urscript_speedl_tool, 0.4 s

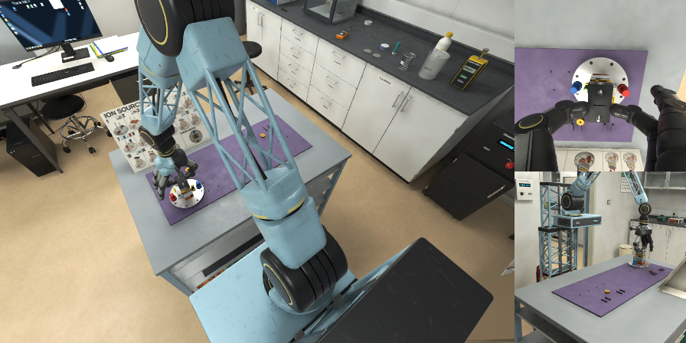R -318 792 557, 1 100 0, -84 1 -54, 31, tips 0 -29 159, 30 95 177, 0 25 160, -30 94 176. Base. Camera 914, 0 80 61, 100 0 0

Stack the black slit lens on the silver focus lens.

speedl(in_tool([0.000, 0.000, 0.004, 0.00, 0.00, 0.00]), a=5)
rq_move(227)
set_thumb([0.000, 0.000, 0.000])
set_index([0.000, 0.000, 0.000])
set_middle([0.000, 0.000, 0.000])
set_ring([0.000, 0.000, 0.000])
set_base([0.000, 0.000, 0.000])
